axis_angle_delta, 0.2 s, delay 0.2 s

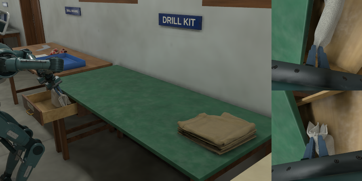R 395 -138 804, 39 0 -92, -92 0 -39, 10. L 397 38 805, 39 -1 -92, -92 1 -39, 7. Base. Camera -296 -2017 1519, 56 75 -35, 79 -61 -4

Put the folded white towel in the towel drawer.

right position: -4.0 0.0 -2.2; rotation: 0.38 0.91 0.15 0.3; gripper: 0.6
left position: -4.0 0.0 -2.3; rotation: -0.34 -0.44 0.83 0.3; gripper: 0.4
base: 0.0 0.0 0.0
